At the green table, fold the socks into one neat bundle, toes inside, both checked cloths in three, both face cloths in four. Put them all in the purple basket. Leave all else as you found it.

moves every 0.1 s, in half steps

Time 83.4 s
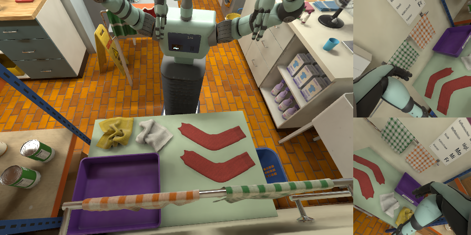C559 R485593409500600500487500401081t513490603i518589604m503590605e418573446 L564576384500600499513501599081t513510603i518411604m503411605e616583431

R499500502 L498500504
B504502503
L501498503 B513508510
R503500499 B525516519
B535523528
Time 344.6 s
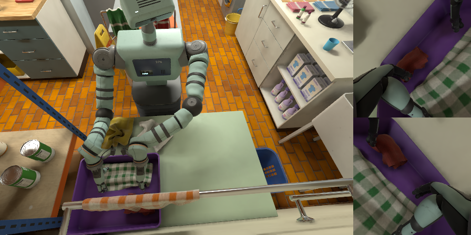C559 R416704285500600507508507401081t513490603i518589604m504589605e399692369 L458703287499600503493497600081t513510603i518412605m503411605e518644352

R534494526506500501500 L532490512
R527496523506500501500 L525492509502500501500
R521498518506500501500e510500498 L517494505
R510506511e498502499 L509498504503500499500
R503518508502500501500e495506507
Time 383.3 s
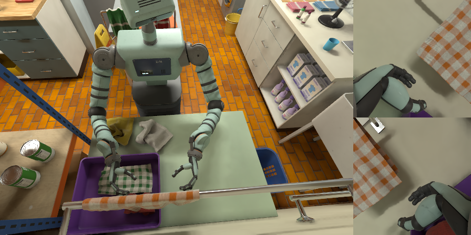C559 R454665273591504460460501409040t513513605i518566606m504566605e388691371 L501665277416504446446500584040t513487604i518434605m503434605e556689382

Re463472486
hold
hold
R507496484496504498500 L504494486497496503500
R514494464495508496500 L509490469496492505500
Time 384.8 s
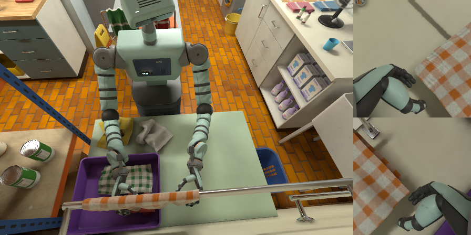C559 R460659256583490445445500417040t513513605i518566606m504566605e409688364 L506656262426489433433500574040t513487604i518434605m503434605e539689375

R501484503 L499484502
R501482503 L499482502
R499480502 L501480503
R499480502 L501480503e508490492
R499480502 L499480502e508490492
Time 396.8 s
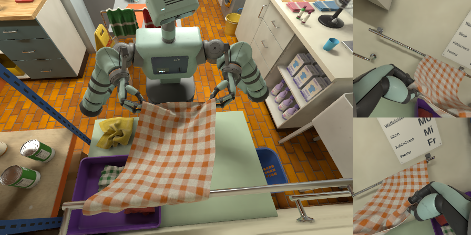C559 R478603325589534469466504406000t510542600i518543604m505547605e406649354 L530603329417534456452495588000t512462603i519457605m504455604e599647373

B492560500
B493558500
B493554500
B494546501
B496536501
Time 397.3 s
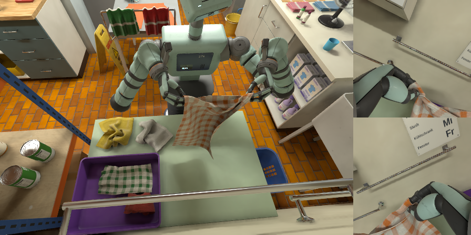C559 R509603331589534469466504406000t510542600i518543604m505547605e436650360 L561603335417533456452495588000t512462603i519457605m504455604e630647380

B497525500
B498512500
hold
hold
hold
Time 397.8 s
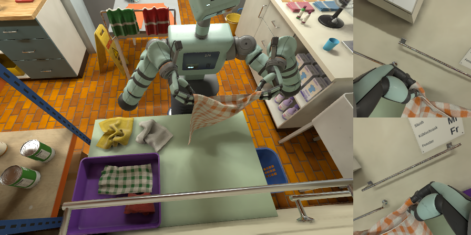C559 R514603332589534469466504406000t510542600i518543604m505547605e443650362 L566603336417534456452495588000t512462603i519457605m504455604e636647381

hold
hold
hold
hold
hold
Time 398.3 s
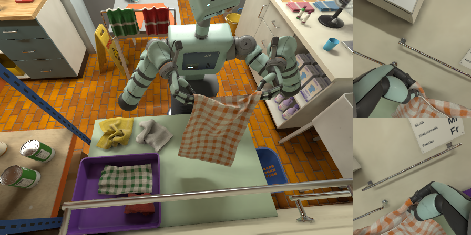C559 R515603332589534469466504406000t510542600i518543604m505547605e443649362 L567603337417534456452495588000t512462603i519457605m504455604e636647381

hold
hold
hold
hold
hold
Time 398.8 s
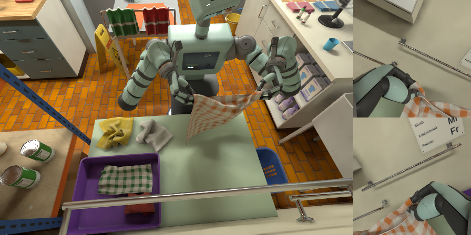C559 R515603332589534469466504406000t510542600i518543604m505547605e443649362 L567603336417534456452495588000t512462603i519457605m504455604e636647381

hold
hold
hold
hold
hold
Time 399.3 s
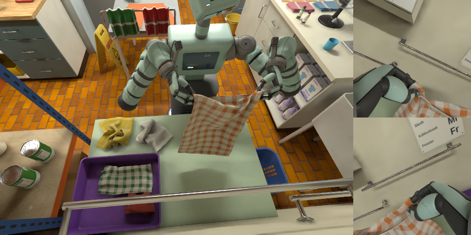C559 R515603332589534469466504406000t510542600i518543604m505547605e443649362 L567603336417534456452495588000t512462603i519457605m504455604e636647381

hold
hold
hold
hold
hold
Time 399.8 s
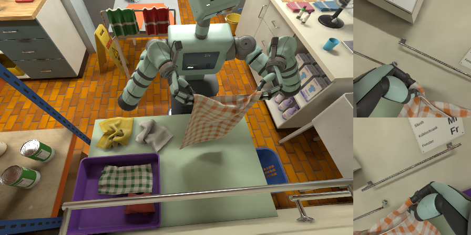C559 R515603332589534469466504406000t510542600i518543604m505547605e443649362 L567603336417534456452495588000t512462603i519457605m504455604e636647381

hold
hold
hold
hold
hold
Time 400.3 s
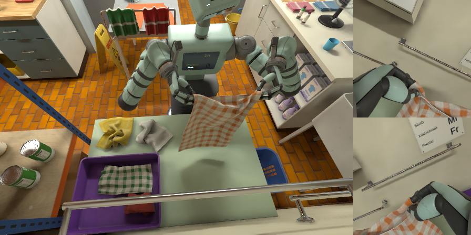C559 R515603332589534469466504406000t510542600i518543604m505547605e443649362 L567603336417534456452495588000t512462603i519457605m504455604e636647381

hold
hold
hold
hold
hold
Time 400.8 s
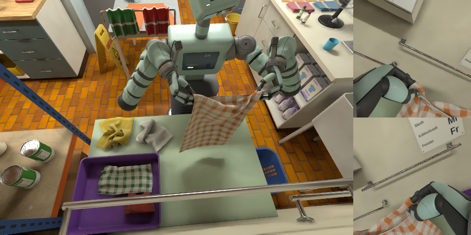C559 R515603332589534469466504406000t510542600i518543604m505547605e443649362 L567603336417534456452495588000t512462603i519457605m504455604e636647381

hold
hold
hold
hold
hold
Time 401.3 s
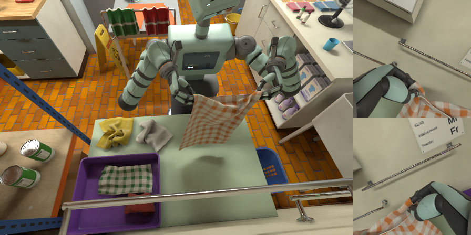C559 R515603332589534469466504406000t510542600i518543604m505547605e443649362 L567603336417534456452495588000t512462603i519457605m504455604e636647381

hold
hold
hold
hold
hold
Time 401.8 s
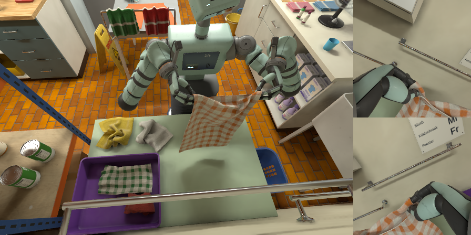C559 R515603332589534469466504406000t510542600i518543604m505547605e443649362 L567603336417534456452495588000t512462603i519457605m504455604e636647381

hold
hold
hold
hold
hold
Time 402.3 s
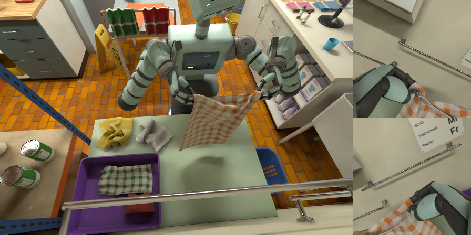C559 R515603332589534469466504406000t510542600i518543604m505547605e443649362 L567603336417534456452495588000t512462603i519457605m504455604e636647381

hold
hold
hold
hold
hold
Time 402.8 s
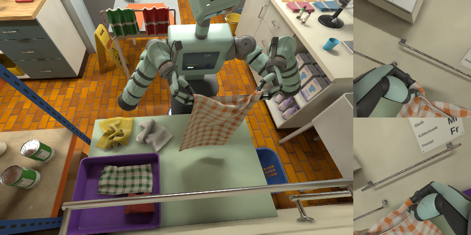C559 R515603332589534469466504406000t510542600i518543604m505547605e443649362 L567603336417534456452495588000t512462603i519457605m504455604e636647381

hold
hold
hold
B493501500
B480503500
B466505499
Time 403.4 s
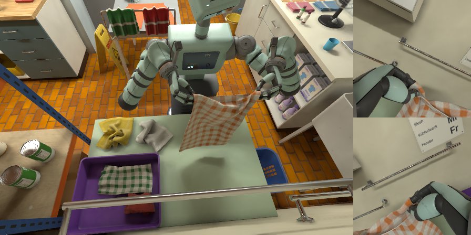C559 R515604334589534470466505406000t510542600i518543604m505547605e443649366 L567604338417534456452495588000t512462603i519457605m504455604e637647385

B455507499
B449507500
B451507500
B459506499
B472504499
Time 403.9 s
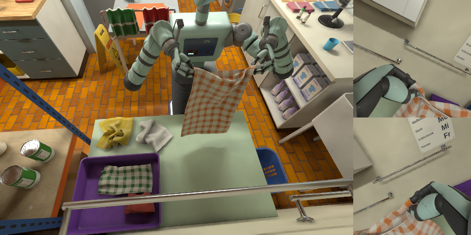C559 R516603363589534469466504406000t510542600i518543604m505547605e445650391 L569602367417533456452496588000t512462603i519457605m504455604e638647410

B487502500
hold
hold
hold
hold
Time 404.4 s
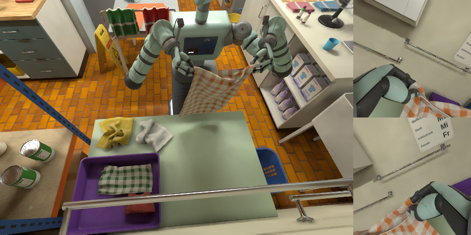C559 R517604364589534469466505406000t510542600i518543604m505547605e445650395 L569603368417534456452495588000t512462603i519457605m504455604e638647414

hold
hold
hold
hold
hold
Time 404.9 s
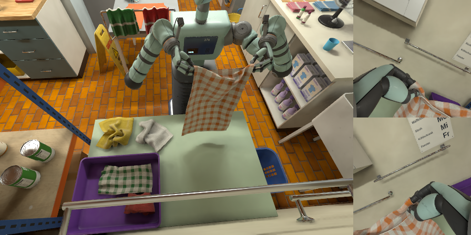C559 R517603365589534469466504406000t510542600i518543604m505547605e445650395 L569603369417534456452495588000t512462603i519457605m504455604e638647414

hold
hold
hold
R499504513499496502500 L500502511501504498500
R498506523500492504500 L498506523500508496500
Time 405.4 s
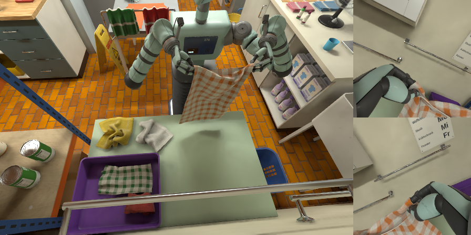C559 R517604366589534470467504406000t510542600i518543604m505547605e445650395 L569603370416534457453495588000t512462603i519457605m504455604e639647414

R498506525500490504500 L499506528500510496500
R498506525498490504500 L498506525500510496500
R496506524500490504500 L498506523500510496500
R496506524500490504500 L498508525500510496500
R498506525500490504500 L498508525500510496500
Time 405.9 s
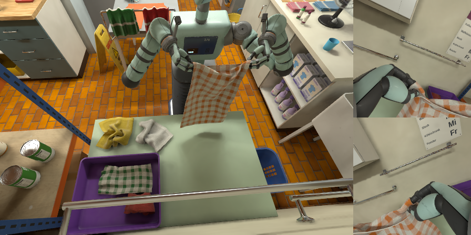C559 R516606373590538478476503403000t510542600i518543604m505547605e441650397 L568606377414538465461497592000t512462603i519457605m504455604e642648417

R498506525500490504500e497506503 L498506525500510496500e503506503
R498508525498490505500 L498506525502510496500e503506503
R498508523498490505500 L498506525502512496500e506504507
R498506525500490504500 L498506525500512496500e505502509
R498506525500490504500 L498506525500510496500e506504507
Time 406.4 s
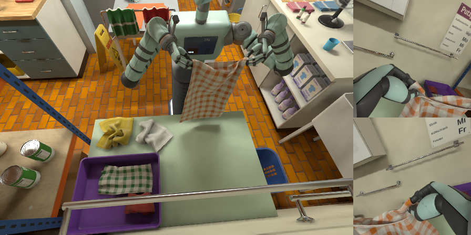C559 R515608379590541487485501401000t510543600i518543604m505547605e439651398 L568608383413541474471499596000t511462603i519457605m504455604e643649419

R498506525500490504500 L499506526500510496500e506504507
R498506525500490504500 L498508523501510494500e506504507
R499506526500490504500 L498508523501510494500e504502506
R498506525500490504500 L498506525500510496500
R498508525500490504500 L498506525500510496500
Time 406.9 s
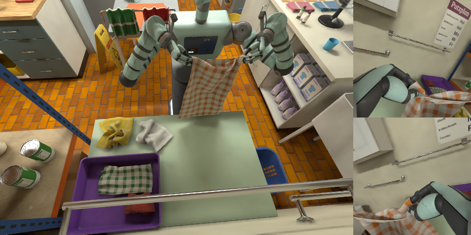C559 R515610385589545494493500400000t510543600i518543604m505547605e437652399 L567610389413545481479500598000t511462603i519457605m504455604e645650420

R498506523500490504500 L498506523500510496500
R498504514498494504500 L500502515
L499500506
hold
hold
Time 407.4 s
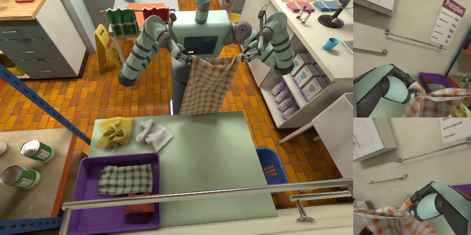C559 R515611389588547499498500400000t510543600i518542604m505547605e436652400 L567611393413547486484500599000t511462603i519457605m504455604e646651422

R501498503
hold
hold
hold
hold
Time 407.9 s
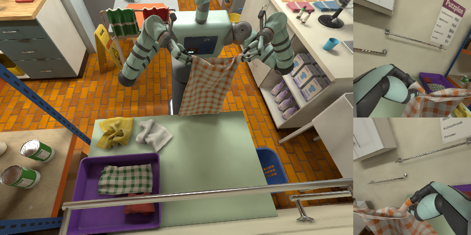C559 R515611389588547499498500400000t510543600i518542604m505547605e436652400 L567611393413547486484500599000t511462603i519457605m504455604e646651422

hold
hold
hold
hold
hold
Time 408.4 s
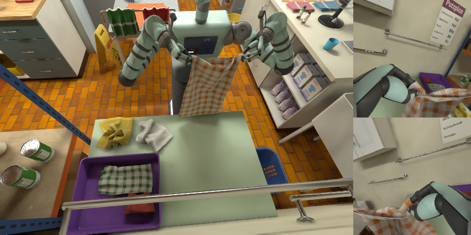C559 R515611389588547499498500400000t510543600i518542604m505547605e436652400 L567611393413547486484500599000t511462603i519457605m504455604e646651422

hold
hold
hold
hold
hold
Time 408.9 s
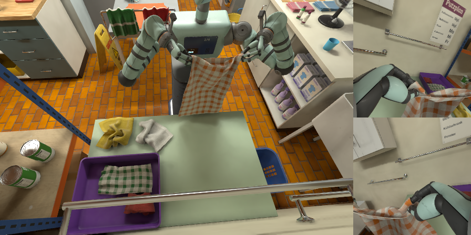C559 R515611389588547499498500400000t510543600i518542604m505547605e436652400 L567611393413547486484500599000t511462603i519457605m504455604e646651422

hold
hold
hold
hold
hold
R499508502 L499504502
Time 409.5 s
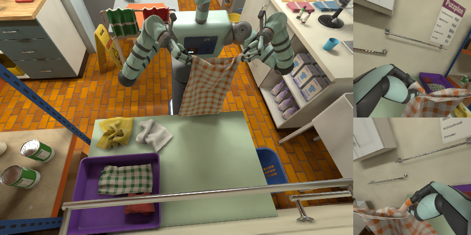C559 R515611389588547499498500400000t510543600i518542604m505547605e436652400 L567611393413547486484500599000t511462603i519457605m504455604e646651422

R497516501 L497508501
R497520501 L498510499
R499520502e507528503 L499512497
R500518500 L500514496
R499518497 L501514494
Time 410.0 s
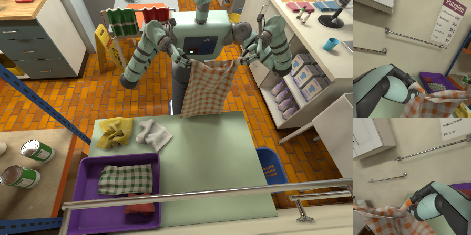C559 R515616389588547499499500400000t510543600i518542604m505547605e437658401 L567614392413547486484500599000t511462603i519457605m504455604e645654422

R499520497 L500514491e488522497
R499520497 L500514491e486524496
R501520494 L500516489
R500522489 L502520486
R501522483500502500500 L502522481500498500500
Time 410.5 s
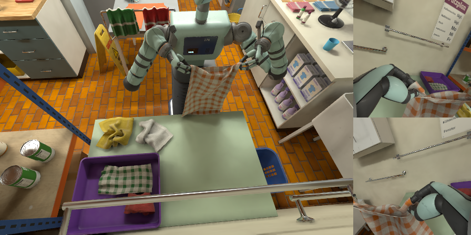C559 R515622386588547499498500400000t510543600i518542604m505547605e439666404 L567619388413547486484500599000t511462603i519457605m504455604e642661422

R502522477e523536508 L502522477
R503520473e528534506 L501520474500498500500
R502516470500502500500e524528506 L501518472
R502514470500504500500e520522504 L501516472500496500500
R502512470499506502500e521518503 L501512472
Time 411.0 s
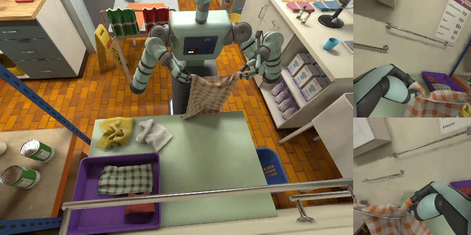C559 R515628378588547497497500400000t510543600i518542604m505547605e445674405 L568625380413547484482500598000t511462603i519457605m504455604e637669422

R503510469e522516501 L502510470500496500500
R504508467500504500500e522516501 L504508467500494500500
R503508464500506500500e522514499 L503508464498494499500
R503508464498506499500e522512499 L501506463498494499500
R503506464498506499500e521510498 L503506464
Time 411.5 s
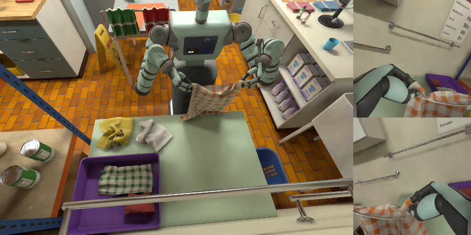C559 R516630368588547493492500400000t510543600i518542604m505547605e451678405 L568627370414547480477500597000t511462603i519457605m504455604e632672420

R502506461500506500500e521508496 L503506464500496500500
R502506461500506500500e523506497 L504506462500494500500
R504506462 L501508463500494500500
R503506464500504500500 L500508465498494499500
R502508466500506500500 L502508466498494499500e477510492
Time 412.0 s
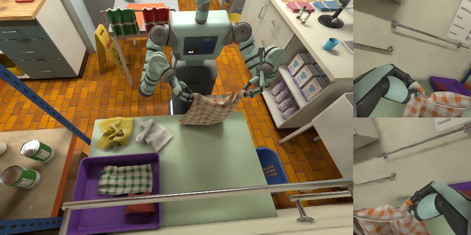C559 R517632357588547490489500401000t510543600i518542604m505547605e456679404 L569629360415547477474499597000t511462603i519457605m504455604e627674417

R502510466498506499500 L504510467e477510492
R503512469498506499500 L503512469500496500500
R502512470502506501500 L502512470502494501500
R502514470504504500500 L501514472504496502500
R501518472504504500500 L501518474504496502500
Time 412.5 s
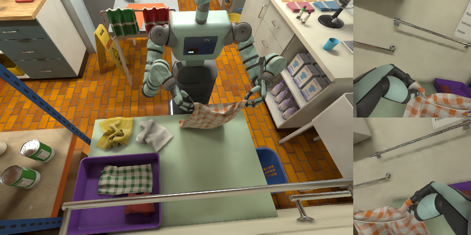C559 R518636346587547487484502401000t510543600i518542604m505547605e460680404 L570633349416547474470498595000t511462603i519457605m504455604e623675416

R501520472504504500500 L502520475504496502500
R503522473504504500500e516508503 L503522473504496502500
R502524475504504500500e518508504 L501524474504496500500
R502526475504504500500 L502526475506496501500
R501528474504504500500 L502528477505496502500
